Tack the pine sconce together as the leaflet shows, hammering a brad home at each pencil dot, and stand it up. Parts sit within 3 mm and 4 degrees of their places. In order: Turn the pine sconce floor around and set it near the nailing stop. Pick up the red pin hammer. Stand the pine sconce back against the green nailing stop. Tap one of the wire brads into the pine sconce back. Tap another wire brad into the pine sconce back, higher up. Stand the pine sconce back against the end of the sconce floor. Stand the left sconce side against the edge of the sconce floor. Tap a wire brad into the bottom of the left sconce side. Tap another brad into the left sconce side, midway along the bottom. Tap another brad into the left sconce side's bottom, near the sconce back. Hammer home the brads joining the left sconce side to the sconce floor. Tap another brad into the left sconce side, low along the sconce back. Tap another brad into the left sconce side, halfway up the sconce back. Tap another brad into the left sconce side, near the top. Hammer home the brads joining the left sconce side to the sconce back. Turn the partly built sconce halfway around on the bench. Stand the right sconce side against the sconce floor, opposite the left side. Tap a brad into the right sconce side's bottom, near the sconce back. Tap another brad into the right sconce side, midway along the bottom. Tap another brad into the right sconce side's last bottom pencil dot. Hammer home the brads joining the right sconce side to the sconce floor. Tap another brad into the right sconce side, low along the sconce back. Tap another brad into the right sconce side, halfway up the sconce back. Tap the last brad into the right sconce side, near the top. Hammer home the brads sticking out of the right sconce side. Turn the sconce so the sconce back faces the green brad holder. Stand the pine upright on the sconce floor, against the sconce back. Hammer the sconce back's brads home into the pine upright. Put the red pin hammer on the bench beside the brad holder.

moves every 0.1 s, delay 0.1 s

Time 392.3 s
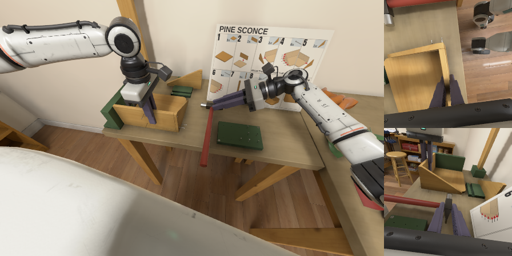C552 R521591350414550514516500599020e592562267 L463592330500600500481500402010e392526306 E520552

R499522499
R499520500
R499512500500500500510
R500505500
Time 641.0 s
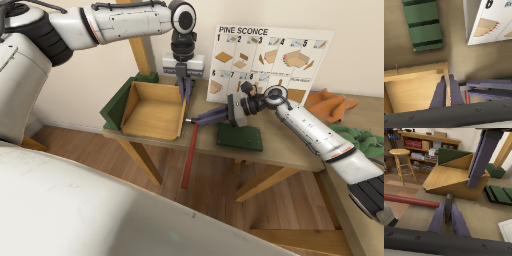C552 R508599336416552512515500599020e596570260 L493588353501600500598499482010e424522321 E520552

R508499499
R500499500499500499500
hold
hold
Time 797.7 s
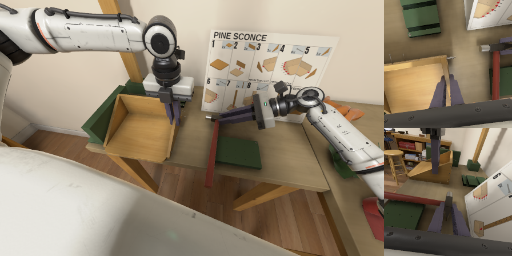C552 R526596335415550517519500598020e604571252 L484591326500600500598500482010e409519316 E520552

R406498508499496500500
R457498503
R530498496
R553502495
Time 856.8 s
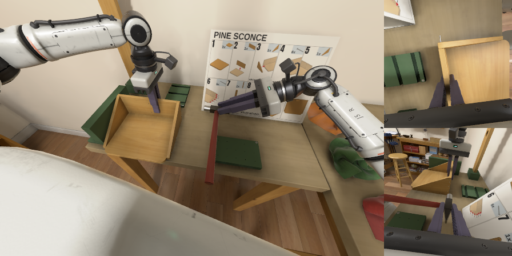C552 R523581335414549513515500599021e604564256 L465592344498600500482500402010e398527311 E520552

hold
R500500500
hold
R500501500
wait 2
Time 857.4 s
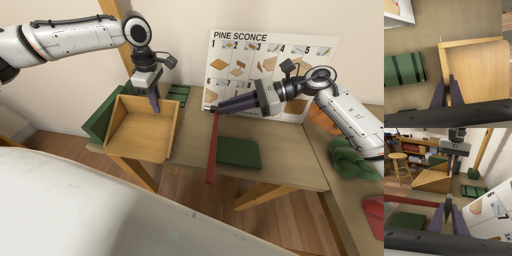C552 R523582335414550513515500599021e604564256 L465592344498600500482500402010e398527311 E520552

hold
R444493505
R403489508
R454494502
R529499496
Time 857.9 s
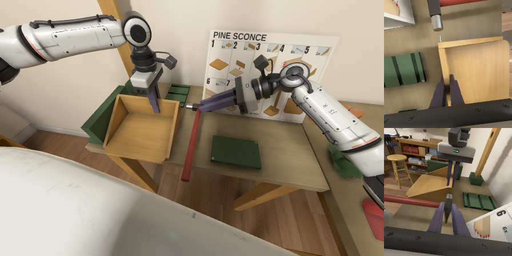C552 R503581337415551513516501599021e595564264 L464592344498600500482500402011e398527311 E520552

R553507495
R554505496
R530502497
R509500499
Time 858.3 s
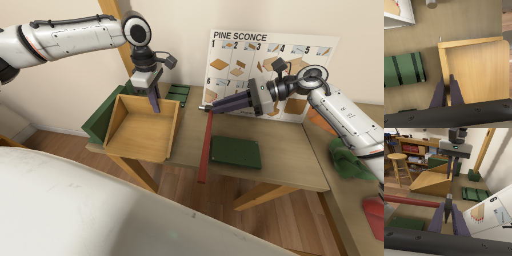C552 R520582335414549513515500599021e603564257 L465592344499600500482500402010e398527311 E520552

hold
hold
hold
R444493505
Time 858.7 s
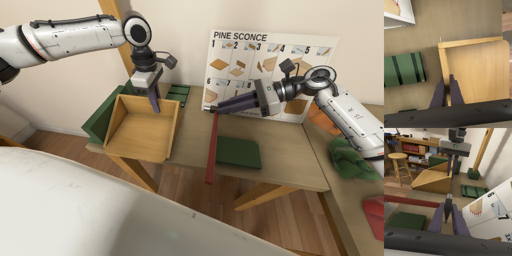C552 R523582335414550513515500599021e604564257 L465592344499600500482500402010e398527311 E520552

R402488508
R453493502
R529499496
R552507495
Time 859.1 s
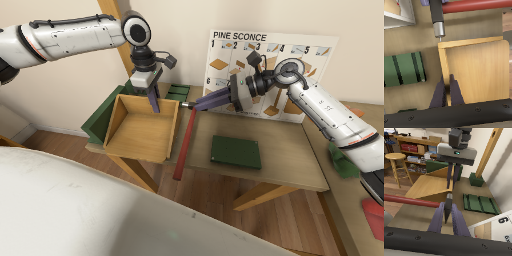C552 R505579337415551513515500599021e596563264 L465592344498600500482500402011e398527311 E520552

R554506496
R531502497
R510500499
hold
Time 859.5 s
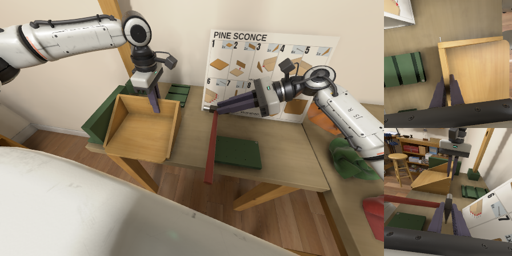C552 R523581335414549513515500599021e604564257 L465592344498600500482500402010e398527311 E520552

hold
R444493505499498501500
R403488509499496501500
R454493503
R528499497501499502500
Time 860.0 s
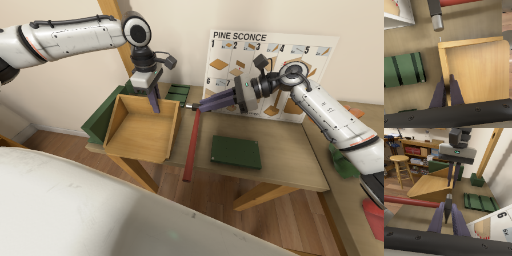C552 R503580337414551510512501599021e594563265 L464592344498600500482500402011e398527311 E520552

R552508495
R554504496
R531502497
hold
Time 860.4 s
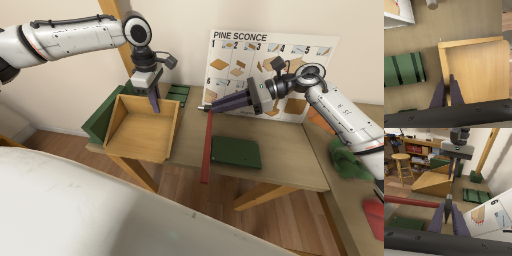C552 R520581336413549510512499599021e601564259 L465592344498600500482500402010e398527311 E520552

R500499500
hold
hold
hold
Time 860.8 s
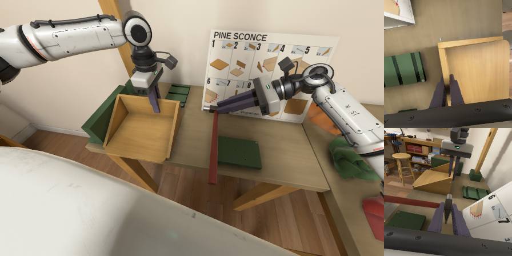C552 R522581335414549510512499599021e602564258 L465592344498600500482500402010e398527311 E520552

hold
R500498500
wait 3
R444494505
R403490508499501500500
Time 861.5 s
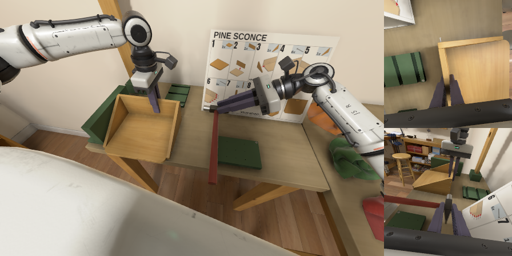C552 R522581335414549510512499599021e602564258 L465592344498600500482500402010e398527311 E520552

R453495502
R528500496
R552508495
R554505495
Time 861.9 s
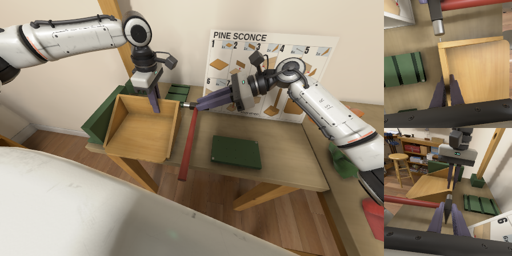C552 R507579337414550511513500599021e597563263 L465592344498600500482500402011e398527311 E520552

R531503497
R510500499
hold
hold
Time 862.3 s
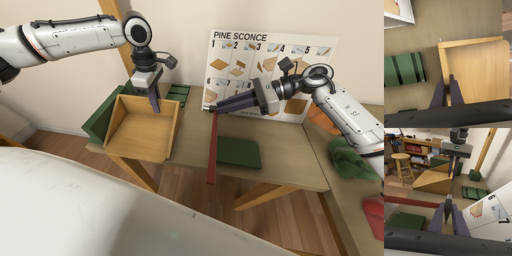C552 R522581335414549511512500599021e603564258 L465592344498600500482500402010e398527311 E520552

R502504498
R501511495
R484519493499499501500
R468523494
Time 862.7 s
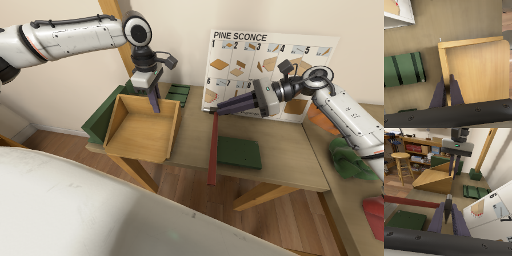C552 R522583334414550511512499599021e603565257 L465592344498600500482500402010e398527311 E520552

R475515496
R492504498
R500500500499500500500
hold
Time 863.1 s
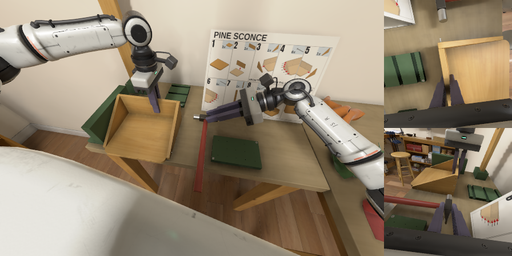C552 R513590333414549510512500599021e600569257 L465592344498600500482500402010e398527311 E520552

R500501500
R501511500
R501522500
R500520500
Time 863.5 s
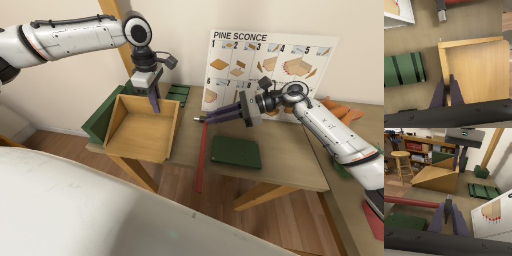C552 R514594333414550510512500599021e600570257 L465592344498600500482500402010e398527311 E520552

R500512500500500500510
R500505500500500500509
hold
hold
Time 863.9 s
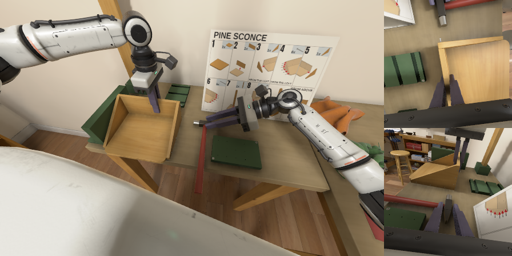C552 R514598333413549510512500599031e599572256 L465592344498600500482500402010e398527311 E520552

hold
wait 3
R503498500
R506498500
R507501501
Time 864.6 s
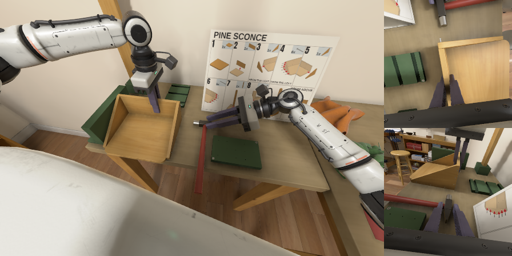C552 R514598333413549510512500599030e599572256 L465592344498600500482500402010e398527311 E520552

R506506503
R502506503500502500500
R497504503500503500500
R495502502500504499500
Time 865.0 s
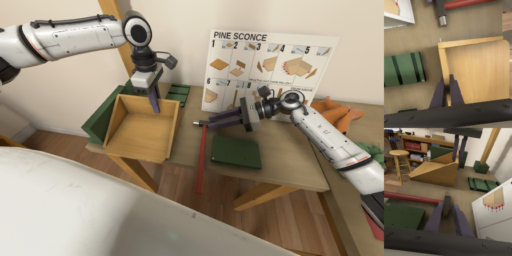C552 R516599334414549512514500599030e599573255 L465592344498600500482500402010e398527311 E520552

R495501502500504500500
R497501501
R499500501500501500500
hold
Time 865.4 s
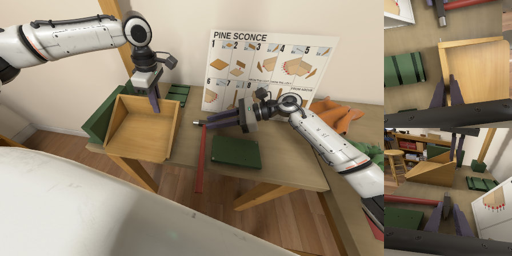C552 R514600334414549515518500598030e600573254 L465592344498600500482500402010e398527311 E520552

R500500500500500500470
hold
hold
hold
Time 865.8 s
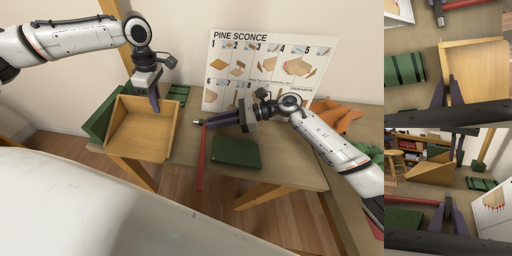C552 R515600334414549516518500598021e600573254 L465592344498600500482500402010e398527311 E520552

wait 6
R499501500
hold
hold
R500499500
R500495500
R500489500
R499485500
